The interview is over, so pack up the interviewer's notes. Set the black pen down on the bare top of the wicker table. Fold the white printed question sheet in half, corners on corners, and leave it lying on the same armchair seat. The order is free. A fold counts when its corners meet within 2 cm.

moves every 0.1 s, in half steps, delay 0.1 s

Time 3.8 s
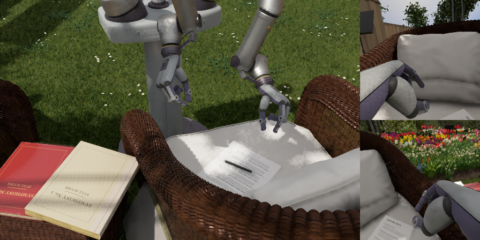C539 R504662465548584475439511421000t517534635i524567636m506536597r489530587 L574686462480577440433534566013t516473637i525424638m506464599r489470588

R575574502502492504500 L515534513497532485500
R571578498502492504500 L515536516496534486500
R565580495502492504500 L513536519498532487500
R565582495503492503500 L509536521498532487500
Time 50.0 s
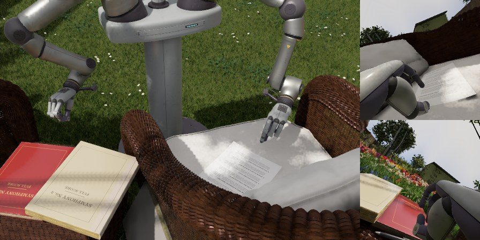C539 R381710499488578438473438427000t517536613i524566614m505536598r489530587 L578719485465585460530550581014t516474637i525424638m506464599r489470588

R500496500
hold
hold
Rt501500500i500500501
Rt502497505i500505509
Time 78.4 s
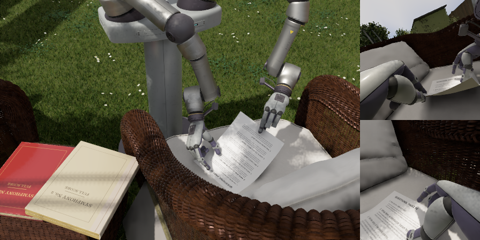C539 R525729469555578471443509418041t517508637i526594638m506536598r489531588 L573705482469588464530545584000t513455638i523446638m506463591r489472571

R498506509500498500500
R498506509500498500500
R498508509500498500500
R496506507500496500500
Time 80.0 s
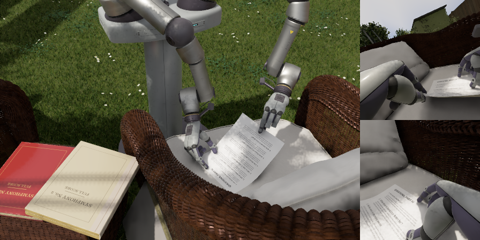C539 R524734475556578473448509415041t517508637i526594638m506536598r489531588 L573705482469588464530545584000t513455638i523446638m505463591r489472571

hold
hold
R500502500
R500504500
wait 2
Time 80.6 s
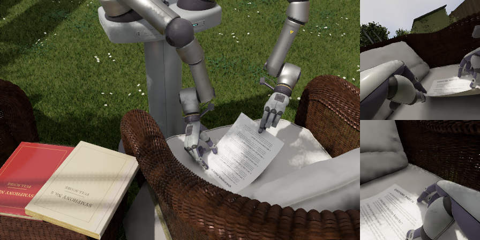C539 R524734475556578473448509415041t517508637i526594638m505536598r489531588 L573705482469588464530545584000t513455638i523446638m506463591r489472571

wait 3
Rt499501500
R499504502500500500500
R499506502
R500506500499500502500
Rt499501501
R500500500
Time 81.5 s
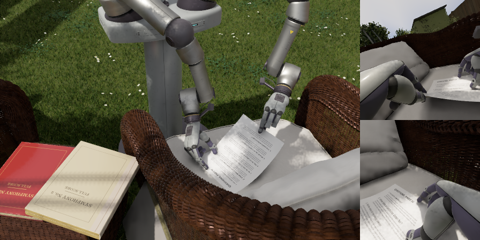C539 R524734475556578473448508415041t517508637i526594638m506536598r489531588 L573705482469588464530545584000t513455638i523446638m505463591r489472571

hold
R502502501
Rt498501500
Rt498501499
hold
R499502502t500498499i500498500m500500499r500499499
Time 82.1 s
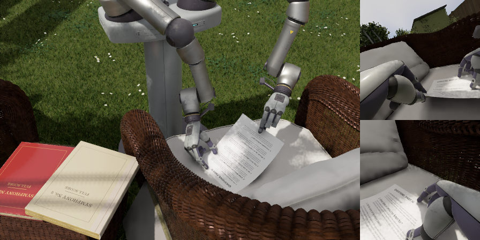C539 R524734475556578472448508415041t517508637i526594638m506536598r489531588 L573705482469588464530545584000t513455638i523446638m505463591r489472571

R499504502t500499500i500497500m500500498r500499498
Rm500499498
Ri500497500r500500498
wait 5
Rr500500501 L494498498503502497500
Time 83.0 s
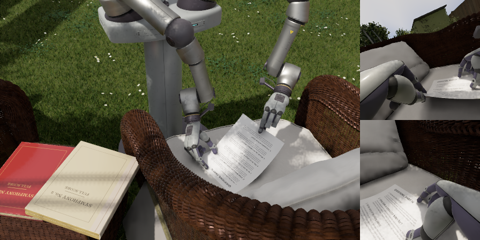C539 R524734475556578472448507415041t517507637i526593638m505535596r489530586 L573705482469588464530545584000t513455638i523446638m505463591r489472571

L487494491505506494500
L475486483509510489500
L467482480516512485500
L461480474519514482500
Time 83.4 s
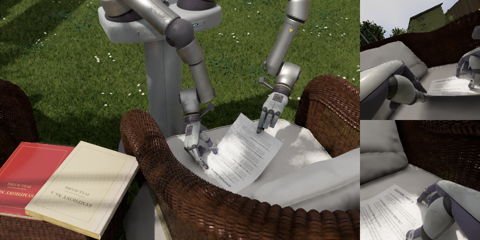C539 R524734475556578472448507415041t517507637i526593638m505535596r489530586 L571704481472591468536541584000t513455638i523446638m505463591r489472571

L458480472517516480500
L454480471517516480500
L450484470520516480500
L442494463519514482500
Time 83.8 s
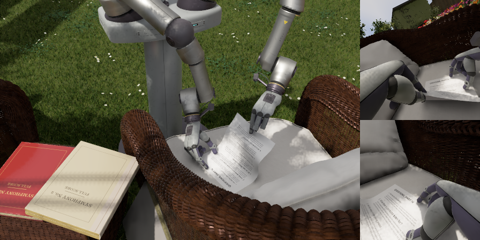C539 R524734475556578472447507415041t517507637i526593638m505535596r489530586 L563701476481596481548526584000t513455638i523446638m505463591r489472571

L436504458514512483500
L433516455512508486500
L439524455509504489500
L443530459505500491500
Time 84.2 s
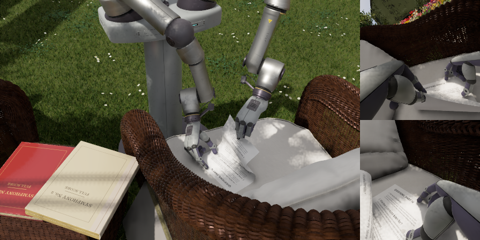C539 R524734475556578472447507415041t517507637i526593638m505535596r489530586 L549701467494600496559507581000t513455638i523446638m506463591r489472571

L446536461502500494500
L455542469501500496500
L464548474
L471552478
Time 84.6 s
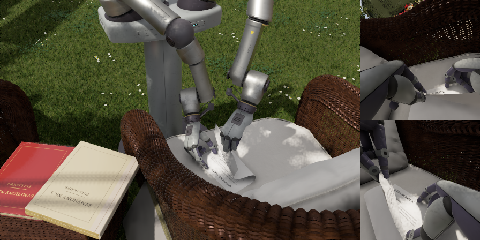C539 R524734475556578472447507415041t517507637i526593638m506535596r489530586 L539707460498600499559502580000t513455638i523446638m506463591r489472571

L480552483
L485554490499500502500
L490550494
L492542493497500503500
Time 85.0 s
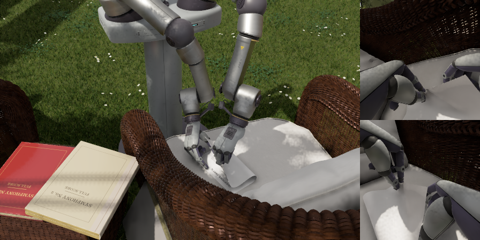C539 R524734475556578472447507415041t517507637i526593638m505535596r489530586 L533720455498600499559502581000t513455638i523446638m506463591r489472571

L495532493
hold
L500504500
hold
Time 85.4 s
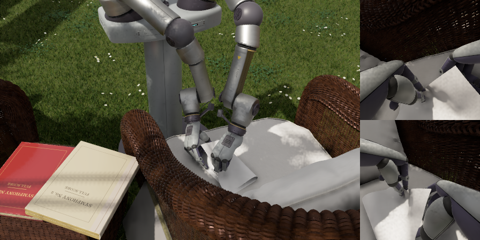C539 R524734475556578472448507415041t517507637i526593638m505535596r489530586 L531727454497600499559503580000t513455638i523446638m506463591r489472571

hold
hold
L503502497
L507504495
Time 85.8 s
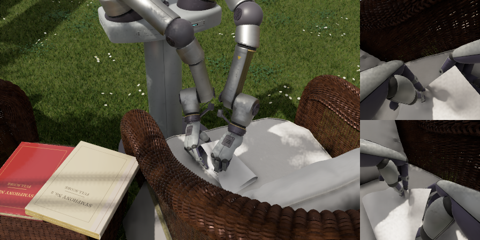C539 R524734475556578472448507415041t517507637i526593638m506535596r489530586 L532727454497600498559503581000t513455638i523446638m506463591r489472571

L508506494
L508506494
hold
hold
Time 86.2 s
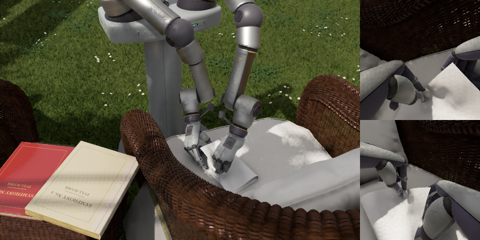C539 R524734475556578472448507415041t517507637i526593638m506535596r489530586 L533728453497600498559503580000t513455638i523446638m506463591r489472571

hold
hold
L500506494t505480492i499517492m500501497r500500501
L499510489t504494497i500502498m500501501r500500508
L499510489t503512499i501485501m500501505r500498515
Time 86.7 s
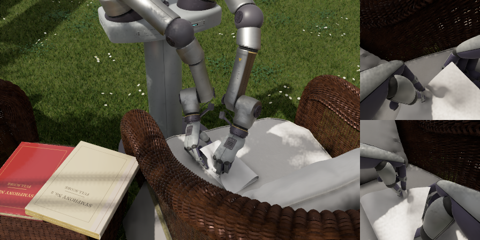C539 R524734475556578472448507415041t517507637i526593638m506535596r489530586 L533729453497600498559503580000t513455638i523446638m505463591r489472571

L498508493t504514499i502480501m500500504r500497515
L497510495t502519500i502481500
L497508495t499511500i501491499m500499503r500499504
L497506495t499504500i500498499m500500504
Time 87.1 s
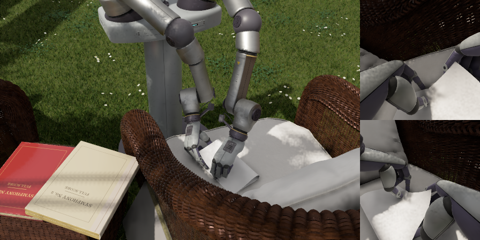C539 R524734475556578472448507415041t517507637i526593638m506535596r489530586 L533730451497600499559503581002t517465637i524430639m506464595r489470586

L497504495i500501500m500500503
L497504495
L497504495
L498504496
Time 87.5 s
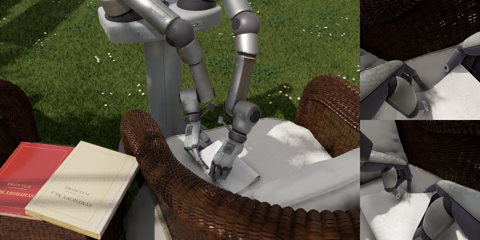C539 R524734475556578472448507415041t517507637i526593638m506535596r489530586 L532731450497600498559503581012t517473637i525425638m506464598r489469588

R500504503 L497504497
Lt500497500
Lt499496500
R500504503500498500500 Lt500495499
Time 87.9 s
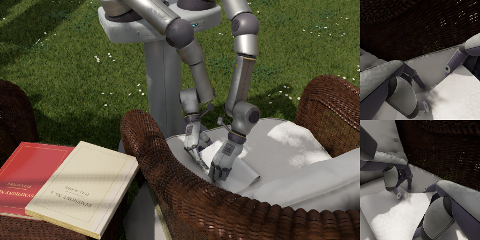C539 R524734475556578472447507415040t517507637i526593638m506535596r489530586 L532732449497600499559503581014t517475637i525426638m506464598r489469588

Lt500494499
hold
Lt500494499
hold
R499502502t499501500i500497500 Lt499495499
R493498505i500496500m500500499r500500498
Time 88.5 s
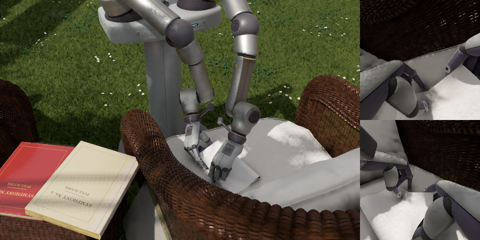C539 R524734475556578472448507415040t518507637i526593638m506535596r489530586 L532732449497600499559503581011t517472637i525426638m506464598r489469588

R483492507t499502500m500499498r500499497
R464490511i500496500m500499497r500499497
R448488511t500502500m500499497r500499498 Lt500498500
R447482512t500502500i500497500r500500498
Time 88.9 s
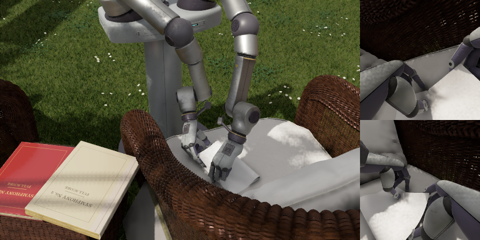C539 R519733476556578473448507415037t517509637i526589638m506534594r489529584 L532732449497600499559503581010t516470636i525426638m506464598r489469588

R458476511t500503500 L500502500
R478478507t500504500i500496500m500502506r500501505
Rt500508500i500495500r500501506 Lt500499500
R500498500t500510500
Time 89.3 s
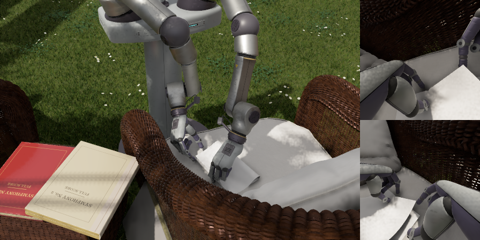C539 R511728479556578473448508415032t517512637i526586638m506534594r489530583 L532732449497600499559503581010t516471637i525426638m505464598r489469588

Rt500502500m500501500r500500501
Rt499500500i500497500m500499497r500500497 L500500500t500499500
Rt500500499i500496500m500499496r500499496
Rt500501500m500498496r500499496
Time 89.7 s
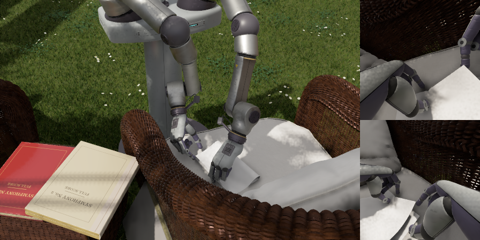C539 R511728479556578473448508415024t517518637i525582638m505536598r489530588 L532732449497600498559503581010t516471637i525426638m505464598r489469588

Rt500502500m500499497r500499497
Rt500502500m500499498 Lt501500500
Rt500502500i500503500m500502505r500501505
R501494498t500502500
R501484498500502500500i500502500
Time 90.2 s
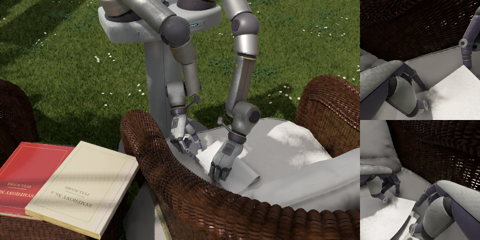C539 R511728479556578473448508415020t517520637i525579638m505535594r489529584 L532731449497600498559503581010t517471637i525426638m505464598r489469588

R501484498
Lt500501500
hold
hold
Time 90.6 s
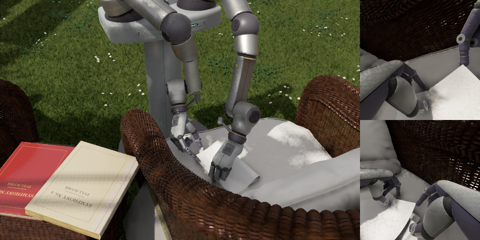C539 R511726478556578472447507415021t517521637i525581638m505536598r489530588 L532731449497600498559503581010t517471637i525426638m505464598r489469588

R497490500
R497480500
R507470498
R519468493
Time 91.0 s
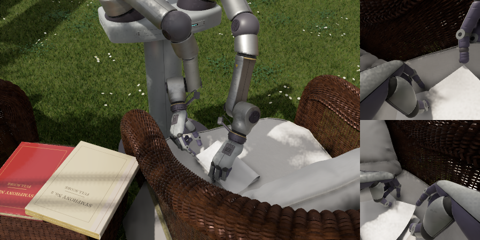C539 R511723478556578472447508415021t517521637i525581638m506536598r489530588 L532731449497600498559503581011t517471637i525426638m506464598r489469588

R537482485
R550500479
R547518482 Lt500501500
R535532488
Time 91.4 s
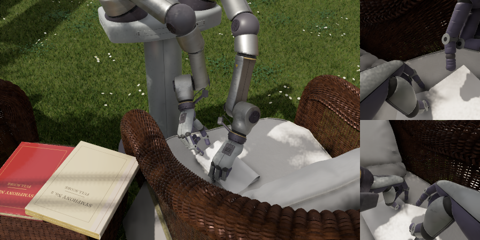C539 R518720475556578472447507415021t517521637i525581638m506536598r489530588 L532731449497600498559503581011t517471637i525426638m505464598r489469588

R519542493
R504548498
R500544500
R500536500
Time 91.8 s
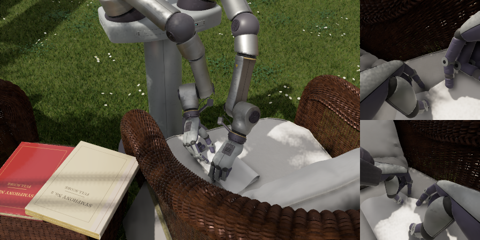C539 R522730474556578472447507415021t517521637i525581638m506536598r489530588 L532732449497600498559503581011t516472637i525426638m506464598r489469588

R500526500
R499516502
hold
R500504500
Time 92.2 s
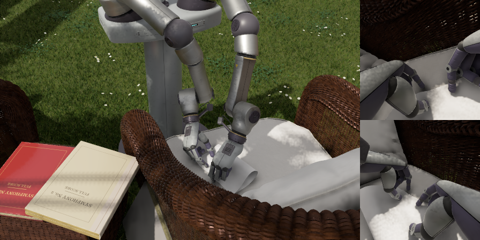C539 R522734474556578472447507415021t517521637i525581638m505536598r489530588 L532732449497600498559503581011t516472637i525426638m506464598r489469588

Lt501502501
Rt499500500
Rt499501500
hold
Rt498501500 Lt500497500i500502500
R500504500 L502496501497500503500t500498500i500501500
R500506500503500500500 L503486503496500507500i500501500m500501499r500500498
L505474504492500512500t500498500i500503500m500500501r500500499
